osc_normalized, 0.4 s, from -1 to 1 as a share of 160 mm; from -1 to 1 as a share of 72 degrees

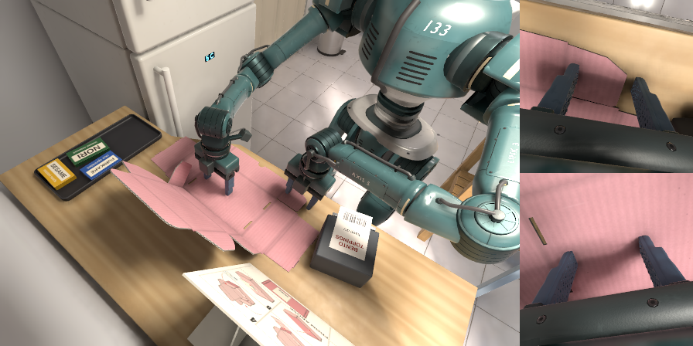R 530 -103 15, 3 1 -100, -27 96 0, 71. L 369 52 16, 3 -9 -100, -28 96 -9, 60. Base. Camera 728 333 647, -39 -50 -78, -83 56 6

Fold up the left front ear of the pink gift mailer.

[0.046, -0.028, -0.002, 0.000, 0.000, 0.000, -0.28, 0.056, -0.057, -0.005, 0.000, 0.000, 0.000, -0.09, -0.001, 0.000, 0.001]
